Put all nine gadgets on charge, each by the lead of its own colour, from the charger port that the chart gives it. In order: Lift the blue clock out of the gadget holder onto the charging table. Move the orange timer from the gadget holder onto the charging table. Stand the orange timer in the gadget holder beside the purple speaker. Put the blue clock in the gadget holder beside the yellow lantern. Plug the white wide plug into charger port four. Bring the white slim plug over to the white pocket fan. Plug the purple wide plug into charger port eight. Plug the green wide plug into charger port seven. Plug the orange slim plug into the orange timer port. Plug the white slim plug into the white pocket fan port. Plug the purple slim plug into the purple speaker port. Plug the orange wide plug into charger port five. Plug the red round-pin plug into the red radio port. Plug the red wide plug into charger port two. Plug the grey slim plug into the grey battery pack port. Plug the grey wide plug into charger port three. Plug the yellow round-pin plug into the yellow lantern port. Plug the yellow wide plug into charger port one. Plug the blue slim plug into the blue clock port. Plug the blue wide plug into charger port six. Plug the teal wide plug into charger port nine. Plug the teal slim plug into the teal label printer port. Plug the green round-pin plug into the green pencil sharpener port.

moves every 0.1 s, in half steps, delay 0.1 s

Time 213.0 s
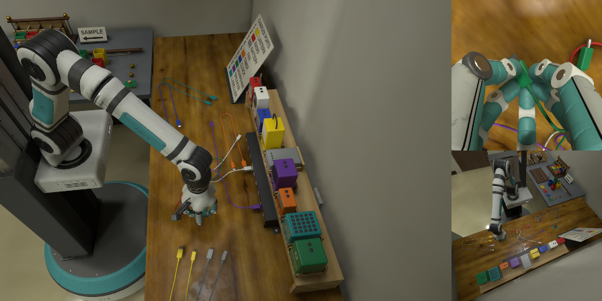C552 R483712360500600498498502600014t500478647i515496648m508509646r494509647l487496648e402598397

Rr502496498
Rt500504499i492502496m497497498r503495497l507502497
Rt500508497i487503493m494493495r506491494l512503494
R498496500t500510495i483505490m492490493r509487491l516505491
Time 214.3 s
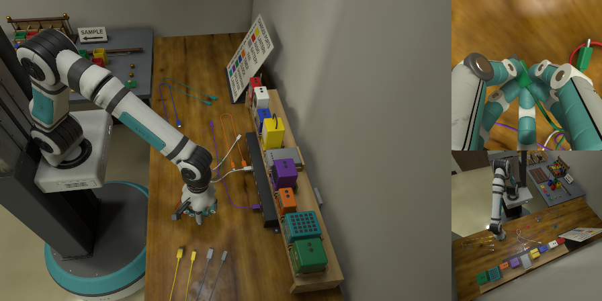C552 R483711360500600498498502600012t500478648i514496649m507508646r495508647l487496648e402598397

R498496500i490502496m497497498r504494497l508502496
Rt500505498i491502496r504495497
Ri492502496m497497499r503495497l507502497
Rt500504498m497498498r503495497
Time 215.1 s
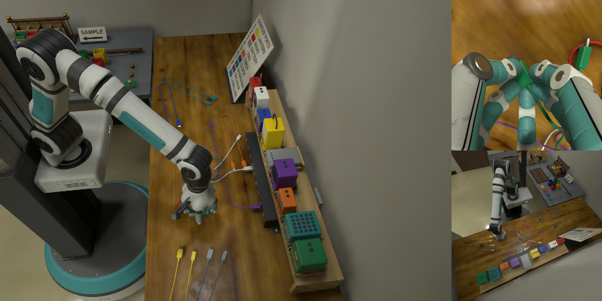C552 R483711360500600498498502600013t500478647i515496649m507509647r494509648l487496648e402598397

Rm491489492l517505490
R498496498l517505490
R498496498
hold
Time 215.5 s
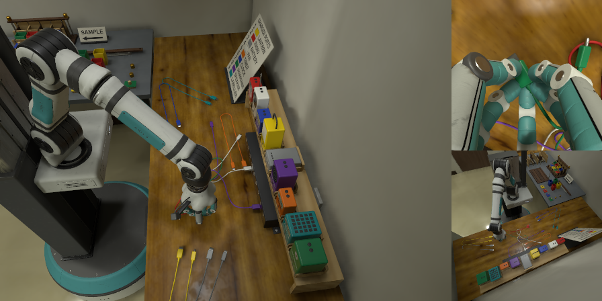C552 R483711360500600498498502600012t500478647i514496649m507508646r495508647l488497648e402598397

hold
hold
Rt500510496i485504492m493492495r507490494l514504493
R498496500t500508497i487503494m495494496r505492495l511503494
Rt500507497i489503495m496496497r505493496l510503495
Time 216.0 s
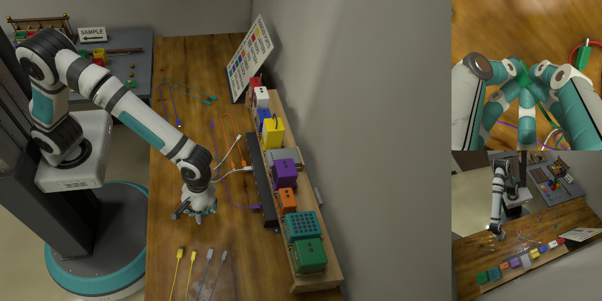C552 R483711360500600498498502600012t500478648i514496649m507508646r495508647l487497648e401598397

R500496500t500506497i490502495m496496497r504494496l509502495
Rm497497498r504494497l508502496
Rt500505498i491502496m497497498r503495497
Rl507502496
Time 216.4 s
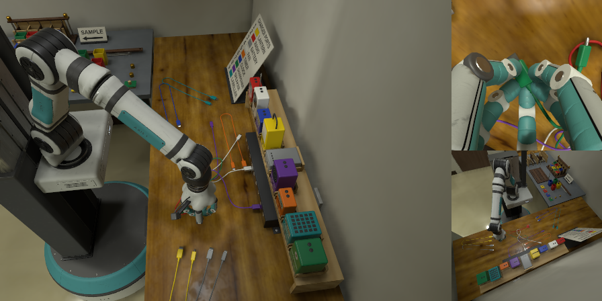C552 R483710360500600498498502600013t500478648i515496649m507509647r494508648l487496649e401598397

Ri492502496m497498498r503495497
Rl507502497
Rt500506497i490502495m496496497r504493496l509502496
R498496500t500511495i483505490m492490493r509487491l516505491
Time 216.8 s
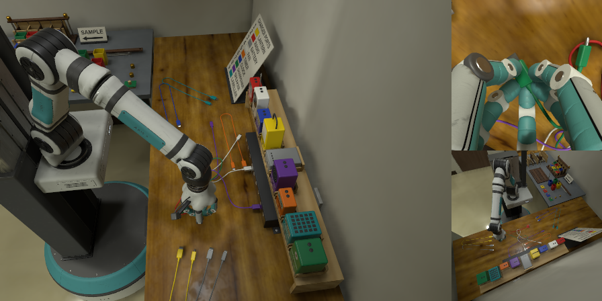C552 R483710360500600498498502600013t500478648i515496649m507509647r494508648l487496649e401598397

Rt500517491i475507484m487484487r513481485l524507484
R498496500t500519489i472508481m485481484r515479482l527508481
R498496500
hold
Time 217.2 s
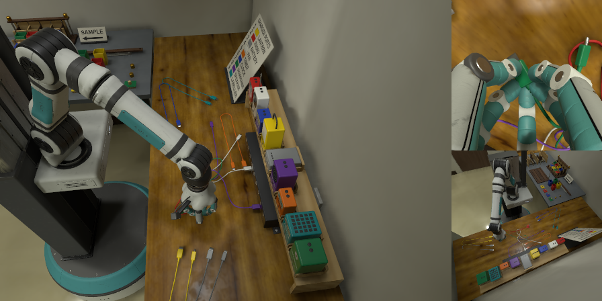C552 R483710360500600498498502600010t500478648i514497649m506506646r495507647l488497648e401598397

hold
R498502500
R498520500502500500500t500517492i476507485m489486489r512483487l522506486
R498540500506500500500t500514493i479506487m490489491r510486489l520506488
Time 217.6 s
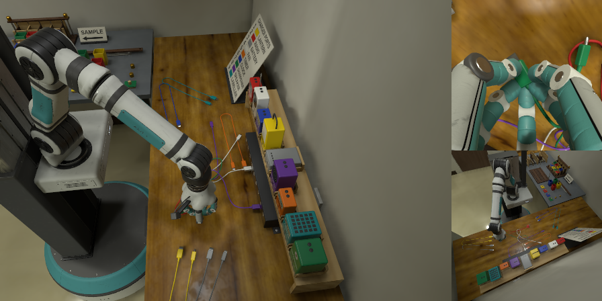C552 R483710360500600498498502600010t500478648i514497649m506507646r495507647l488497648e402598397

R498538502t500513494i481505489m492490493r509487491l518505490
R498524504t500512494i483505490m493491494r508489492l516505491
R498514508t500511494i484504491m493492494l515504491
R496510508t500511495m494493495r507490493l515504492
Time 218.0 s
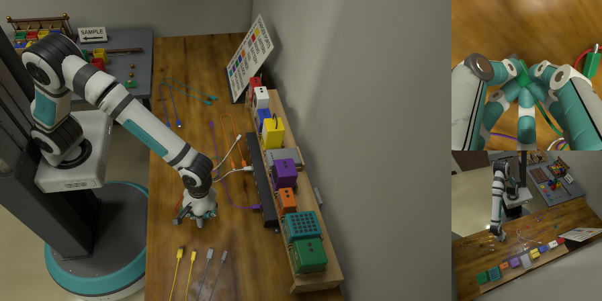C552 R483718361500600500498500600011t500478648i514497649m506507646r495507647l487497649e405600395

R498506504t500510495i485504492l514504492
hold
Ri486504493r507491494
Rt500509496m494494496l513503493
